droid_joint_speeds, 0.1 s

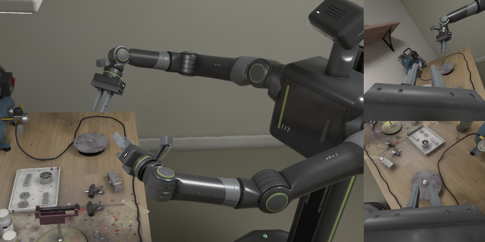R joints 18 75 77 98 -70 140, 558 -563 141, 57 33 -75, 50 -86 0, 22. L joints 67 -12 40 89 -67 -116, 650 -227 238, -3 -100 3, -77 0 -64, 30. Torso joints 597. Camera 1089 580 858, -53 -67 -51, -81 58 8

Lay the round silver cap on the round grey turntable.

done
